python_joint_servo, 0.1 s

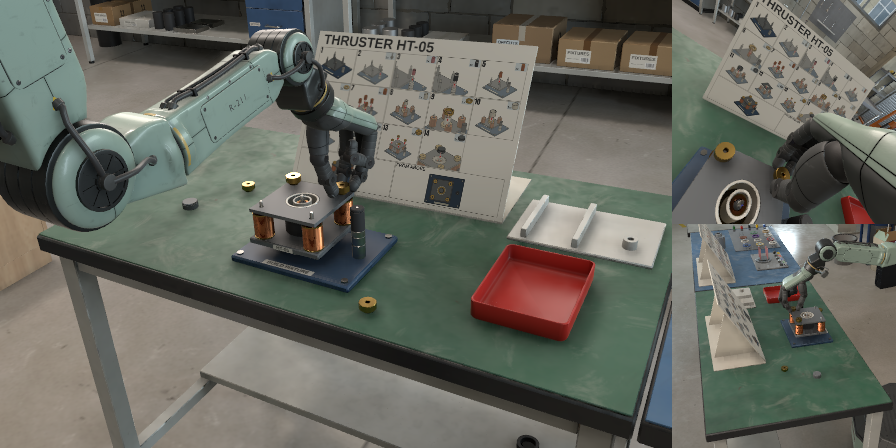R joints -13 4 96 -6 -64 11, 601 119 109, 0 0 -100, 100 5 0, 14, tips 20 40 148, 32 72 150, 8 75 150, -13 51 67. Torso joints 824. Base. Camera -84 -589 565, 61 64 -47, 71 -71 -5
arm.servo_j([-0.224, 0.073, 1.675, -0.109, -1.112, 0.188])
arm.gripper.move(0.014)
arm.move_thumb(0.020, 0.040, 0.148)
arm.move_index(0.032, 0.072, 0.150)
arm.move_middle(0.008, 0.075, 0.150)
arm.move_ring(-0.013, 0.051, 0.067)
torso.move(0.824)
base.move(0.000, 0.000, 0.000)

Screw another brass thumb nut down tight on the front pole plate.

arm.servo_j([-0.294, 0.079, 1.664, -0.305, -1.163, 0.515])
arm.gripper.move(0.000)
arm.move_thumb(0.023, 0.066, 0.138)
arm.move_index(0.029, 0.058, 0.145)
arm.move_middle(0.008, 0.061, 0.144)
arm.move_ring(-0.013, 0.051, 0.068)
